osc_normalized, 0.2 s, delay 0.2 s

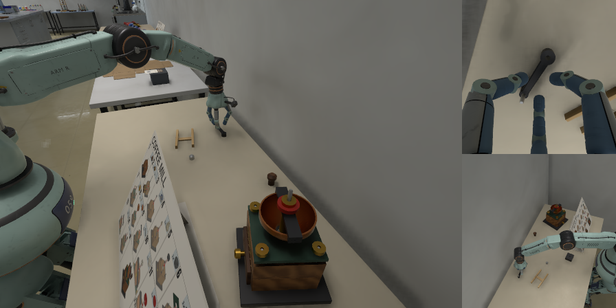R 620 299 807, 5 1 -100, -100 -4 -5, 35, tips 0 -26 147, 22 13 146, -22 13 146. Base. Camera 319 -600 1303, 30 76 -57, 93 -37 -1

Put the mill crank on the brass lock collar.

[0.005, -0.003, -0.070, 0.000, 0.000, 0.000, 0.50, 0.000, 0.000, 0.000, 0.000, 0.000, 0.000, 0.000, 0.000, 0.000, 0.000, 0.000, 0.000]
